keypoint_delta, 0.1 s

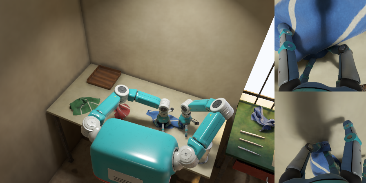R 322 1429 1082, 1 100 0, -100 1 -7, 0, tips 0 -1 122, 75 0 122, 0 11 121, -75 0 122. L 176 1447 1102, 0 100 0, 100 0 -5, 39, tips 0 26 123, 90 0 114, 0 -26 122, -92 0 112. Base. Camera 1460, 0 71 71, 100 0 0

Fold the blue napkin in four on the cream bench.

R500500500t500520484i500500500m500472480r500500500 L500503500505501500496501501t500500500i505500496m500499501r496500496 B500500500
